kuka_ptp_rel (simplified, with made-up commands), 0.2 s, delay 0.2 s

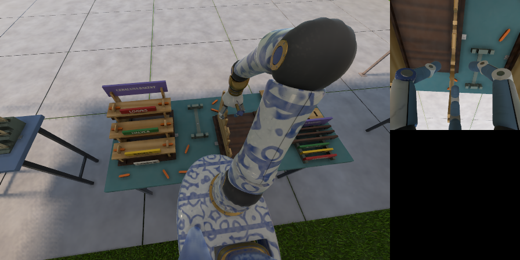R joints 24 16 14 122 -6 43 -69, 421 -78 252, 0 -1 -100, 45 89 -1, 60, tips 0 -38 146, 32 19 146, -32 19 146. Torso joints 591. Base. Head -7 60. Camera 2 143 849, 49 -6 -87, -12 -99 0

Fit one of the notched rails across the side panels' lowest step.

PTP_REL {A1 -0.70, A2 -2.56, A3 -1.75, A4 1.75, A5 1.83, A6 0.12, A7 10.92}
